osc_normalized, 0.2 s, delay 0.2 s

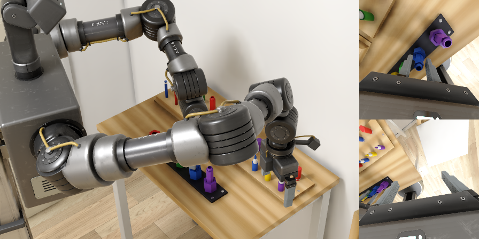R 564 -320 213, 0 0 -100, 0 -100 0, 110. L 460 -13 74, 0 0 -100, -68 -73 0, 34. Base. Camera 7 -1245 1316, 24 73 -64, 93 -35 -5

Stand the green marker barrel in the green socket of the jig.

[0.000, 0.000, 0.000, 0.000, 0.000, 0.000, -1.00, -0.005, 0.005, 0.056, 0.000, 0.000, 0.000, 0.39, 0.000, 0.000, 0.000]
